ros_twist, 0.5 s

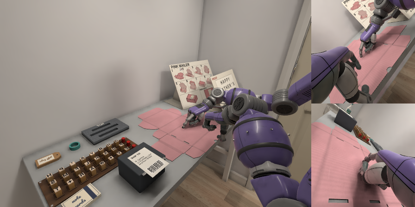R 547 -77 -10, 14 28 -95, 40 86 31, 0, tips 33 78 95, 29 111 120, 5 40 64, -10 37 59. L 382 49 78, 13 -6 -99, -90 41 -14, 27, tips 17 -18 107, 16 -76 107, 6 -44 74, -10 -40 66. Base. Camera 177 614 449, 62 -68 -39, -73 -68 1

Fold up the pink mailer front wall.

right_twist: {linear: {x: -0.039, y: -0.031, z: -0.004}, angular: {x: 0.00, y: 0.01, z: 0.00}}
right_gripper: {position: 0.000}
right_thumb: {thumb_x: 0.000, thumb_y: 0.000, thumb_z: 0.000}
right_index: {index_x: 0.000, index_y: 0.000, index_z: 0.000}
right_middle: {middle_x: 0.000, middle_y: 0.000, middle_z: 0.000}
right_ring: {ring_x: 0.000, ring_y: 0.000, ring_z: 0.000}
left_twist: {linear: {x: 0.000, y: 0.000, z: 0.000}, angular: {x: 0.00, y: 0.00, z: 0.00}}
left_gripper: {position: 0.027}
left_thumb: {thumb_x: 0.000, thumb_y: 0.000, thumb_z: 0.000}
left_index: {index_x: 0.000, index_y: 0.000, index_z: 0.000}
left_middle: {middle_x: 0.000, middle_y: 0.000, middle_z: 0.000}
left_ring: {ring_x: 0.000, ring_y: 0.000, ring_z: 0.000}
cmd_vel: {linear: {x: 0.000, y: 0.000}, angular: {z: 0.000}}
